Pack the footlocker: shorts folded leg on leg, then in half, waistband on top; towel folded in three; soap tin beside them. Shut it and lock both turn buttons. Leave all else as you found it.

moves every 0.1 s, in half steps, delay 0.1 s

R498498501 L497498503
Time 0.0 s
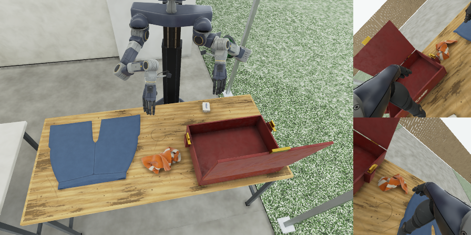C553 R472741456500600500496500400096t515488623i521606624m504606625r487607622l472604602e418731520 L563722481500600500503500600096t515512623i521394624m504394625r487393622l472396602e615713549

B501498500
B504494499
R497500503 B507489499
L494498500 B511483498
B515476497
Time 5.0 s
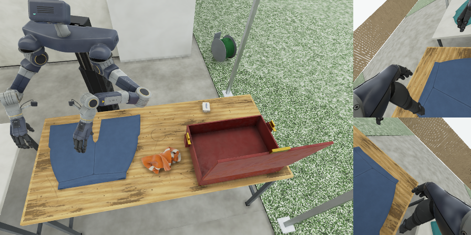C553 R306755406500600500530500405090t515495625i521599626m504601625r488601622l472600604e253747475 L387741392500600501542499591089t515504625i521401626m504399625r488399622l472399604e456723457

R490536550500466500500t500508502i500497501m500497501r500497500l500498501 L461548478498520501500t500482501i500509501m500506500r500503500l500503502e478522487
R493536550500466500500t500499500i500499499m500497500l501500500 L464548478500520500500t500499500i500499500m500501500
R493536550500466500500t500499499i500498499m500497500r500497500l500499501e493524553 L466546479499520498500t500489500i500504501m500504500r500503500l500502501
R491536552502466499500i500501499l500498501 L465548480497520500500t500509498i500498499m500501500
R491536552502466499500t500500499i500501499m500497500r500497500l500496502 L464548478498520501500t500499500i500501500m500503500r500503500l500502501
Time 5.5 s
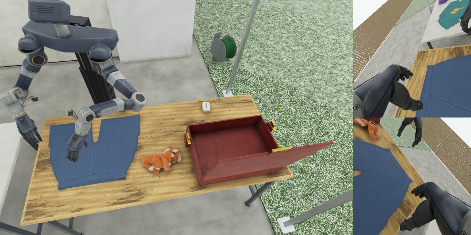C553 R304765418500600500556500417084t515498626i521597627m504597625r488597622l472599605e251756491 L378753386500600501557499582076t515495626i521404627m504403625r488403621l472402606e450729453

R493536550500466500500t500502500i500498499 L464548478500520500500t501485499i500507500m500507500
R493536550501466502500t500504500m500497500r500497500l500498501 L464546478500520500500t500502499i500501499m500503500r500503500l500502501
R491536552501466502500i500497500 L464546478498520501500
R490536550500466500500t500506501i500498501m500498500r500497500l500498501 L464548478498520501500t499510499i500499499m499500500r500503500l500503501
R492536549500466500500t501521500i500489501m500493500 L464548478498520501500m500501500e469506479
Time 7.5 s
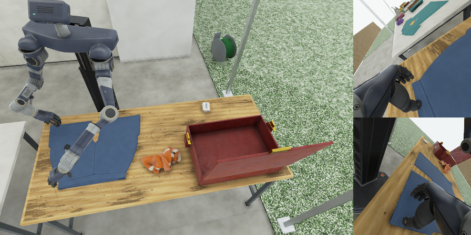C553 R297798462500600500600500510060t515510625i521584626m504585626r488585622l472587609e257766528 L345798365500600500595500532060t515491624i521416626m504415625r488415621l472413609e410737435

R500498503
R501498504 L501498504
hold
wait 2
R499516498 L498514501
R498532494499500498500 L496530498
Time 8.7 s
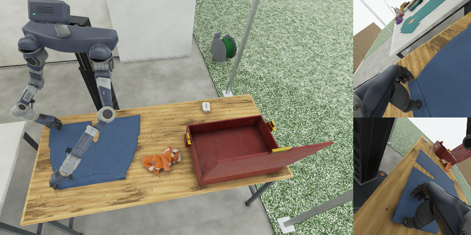C553 R297806461501600501599499510060t515510625i521584626m504585626r488585622l472587609e259766528 L343806364499600500595501532060t515491624i521416626m504416625r488415621l472413609e406740436

R501512502 L501512502
R501512502 L500510503
R501510502 L500508503
R501506502 L501506502
R501504502
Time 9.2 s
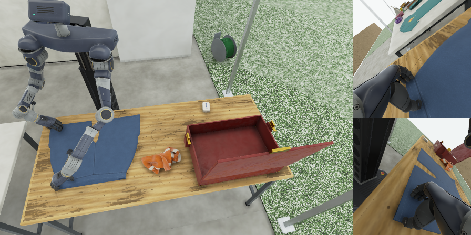C553 R297810460502600500599498510060t515510625i521584626m504585626r488585622l472587609e259767529 L343810364499600499595501532060t515491624i521416626m504416625r488415621l472413609e403741436

hold
L501500504
hold
Rt500499500 L501500502
hold
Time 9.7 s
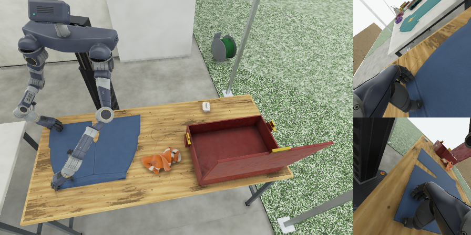C553 R297811460502600500599498510060t515510625i521584626m504585625r488585622l472587609e259767529 L343811364499600499595501532060t515491624i521416626m504416625r488415621l472413609e403741437

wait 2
R501502502 L500502503
R500504503 L500504503
R500504503 L503504503t499501500
Rm499500500 L503504503
hold
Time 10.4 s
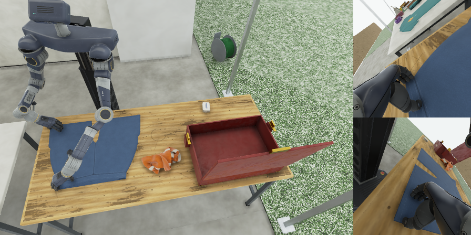C553 R297811460502600500599498510060t515509625i521584626m504585625r488585622l472587609e259767529 L343811364499600499595501532061t515491624i521416626m504416625r488415621l472413609e403741436

hold
R501504502t501506500i500497500m500498500r500494500l500494500 Lt500494500i500503500m500502500r500506500l500506500
R504504502t502523497i500489499m501494499 L505504503t501479498i500510499m500506499
Rt503539491i500480497m501489498 L507504505t503463492i500519497m500510498
R504504502t504544485i500475495m501485497r500495500l500496500 L505504503t504454485i499524495m500514497r500504500l500504500
R504502502t503528489i500480495m500485498r500491500l500491500 L504504505i499520496m500514498r500508500l500508500
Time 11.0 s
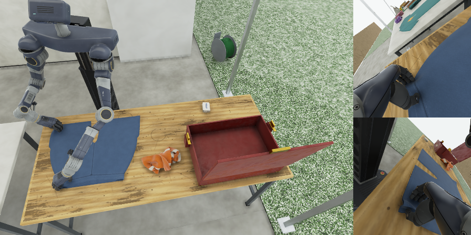C553 R297811461502600500599498510020t516538620i521570624m504576624r488579622l472581609e260767529 L344811364499600499595501532024t517466621i521429624m504424624r488421621l472419609e403741437

R504502502t501509497i500489498r500490500l500490500 L504500505t501487494i500512497m500510499r500509500l500509500
R505500503t500497502i499495499m500497500r500495500l500495500 L507500505t500501502i500505500m500503501r500505500l500505500
Rt498484507i500501501m500502502r499500500l501500500 L507500505t498515507i500498501m500498502l500501500
R505502503t498475508i500507502m500506502r500503500l500503500 L507500505t497526508i500493502m500495502r500498500l500498500
Rt498479506i500506502m500503502r500499500l501500500 Lt497523507i501495502m500498502r500501500l500501500
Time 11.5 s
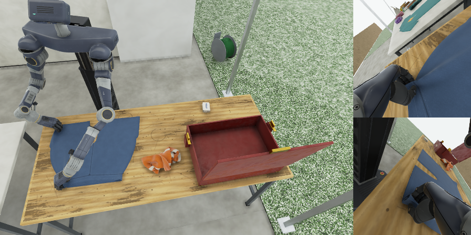C553 R298811461502600500599498510006t517544618i521564623m504566623r488570622l472572609e260767529 L345811365498600499595502532006t517455618i520435624m504433624r488429621l472428609e405742437

R505502503t499489503i500506502m500503502r500499500l500499500 L505502503t499515503i501496501m500498501l500501500
R507502502t500499501i500501501m500499501r500496500l500496500 L507504505t500504502i500501501m500502501r500504500l500504500
Rt501511498i500498500r500494500l500494500 L507504505t501491498i500505499m500502499r500506500l500506500
R506504500t502524493i500490497m500496498 L508504504t502479494i499511497m500506498
R507504502t504536485i500483494m500492497r500496500l500496500 L508504504t504466486i499519494m500510497r500504500l500504500
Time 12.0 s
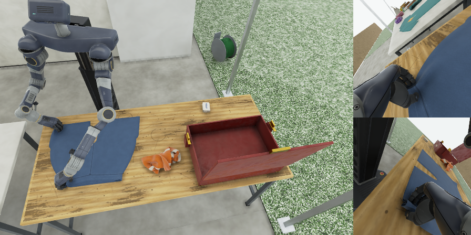C553 R300811461502600500599498510021t516531623i521566625m504567625r488566622l473568609e260767529 L346811365499600499595502532022t515469623i521433625m504432625r488434622l472432609e406742437

Rt504534482i500481493m500491497 L507502505t505466483i499520493m500510497
R503500503t503525486i499484494m500492498r500498500l500497500 L507500505i500517493m500508497r500503500l500503500e506496498
R505500503i499483494m500493498r500497500l500497500 Lt503476486i500519493m501508497r500503500l500503500
Rt504525486i499481494m500492498r500497500l500497500 L505502503t503475485i500520492m501509497r500503500l500503500
R505502503t504525485i500480493m500492498r500497500l500497500 L505502503t503475485i499521492m501510497r500503500l500503500
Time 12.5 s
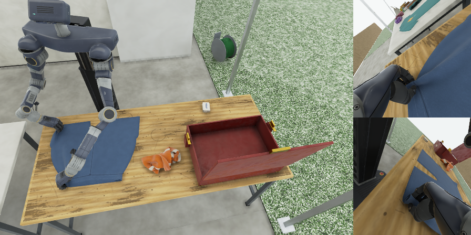C553 R301811461502600500599498510000t516546619i521561624m504561623r488562622l472563609e261767529 L347811365498600499595502532001t517454619i521438624m504438623r488439622l472437609e407742438

R505502503t504527484i499479492m501491497r500497500l500497500 L507502505m500510497
R505502503t504528483r500496500l500497500 L507502505t503474485i498522492r500502500l501502500
R505502503i497479491m500491497 L507502505t503473484i498522491m500511496r500502500
R507502502t503529483l500498500 L507502505i497523491r500503500l500502500
Ri500478491 Lt502472483l500502500
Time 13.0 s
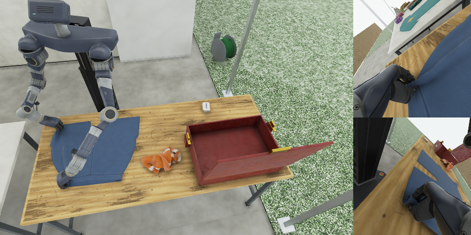C553 R302811461502600500599498510000t516546620i516561624m504557623r488557622l472559609e261768529 L348811366498600499595502532000t519454620i523438625m504439624r488442622l473440609e409742438

Ri504477491m501493497r500499500 Li499524490m500511496
Rt505529483i504476491m501492497l500499500 Ll500501500
Rt505529482r500498500 Li503525490r500501500l500501500
Ri502475490l500498500 Lt502472483l500501500
Rt502530481i495475489m501492496r500498500 Lm501510496r500501500l500501500
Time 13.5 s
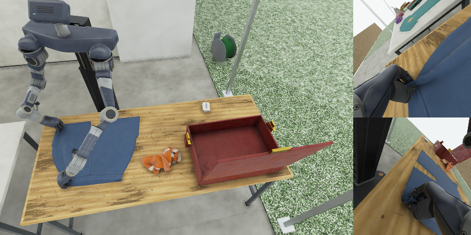C553 R302811461502600500599498510000t520547620i525560625m504556624r488555622l472558609e261768528 L348811366498600499595502532000t518453620i516438625m504442624r488444622l472442609e409742438

hold
Rt504529481m501492496l500499500 L503504500t503472482i504526489r500501500l500501500
Ri498474489 Lm501510495
Li501527489
Lt499471482m500510495r500501500l500501500
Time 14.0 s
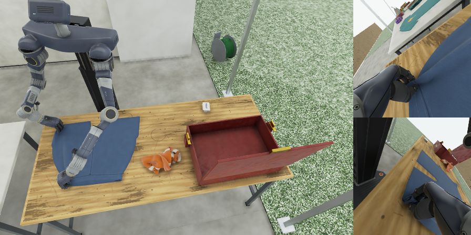C553 R302811461503600500599497510000t518548620i522561626m504556623r488554622l472556609e261768528 L349811366498600499595502532000t522452620i525438626m504443624r488445622l472444609e409742438

Rt503530481m500491496r500499500
hold
Rm501491496l500499500
R500502503i498473488 L501502502
R501496502 L501498502
R503490503500500503500 L501492502500500497500
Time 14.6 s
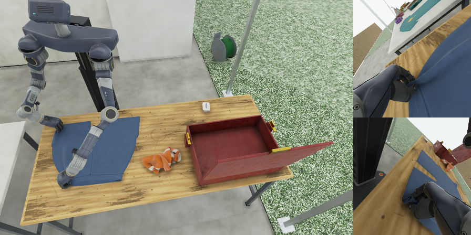C553 R302811461502600500599498510000t517548621i522561626m504556624r488553622l472555609e261768529 L349811366498600499595502532000t522452620i523438626m504444624r488446622l472445609e409742438

R505484503r500499500 L504488502t500471481r500501500
R505480503500500503500 L505484503m501509496
R507476502 L505484503500500497500
R508474504 L504482502
R511470504 L504482502t500470481i496528488l500501500
